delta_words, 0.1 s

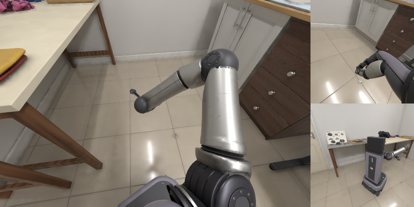R -19 523 447, -25 87 42, 84 -1 54, 0, tips 12 32 104, 15 41 105, 5 37 59, -8 34 53. Base. Camera 1018, 0 76 65, 100 0 0

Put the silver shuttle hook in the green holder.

R down 26 open 1t500503499i500501500m500500499r500500500
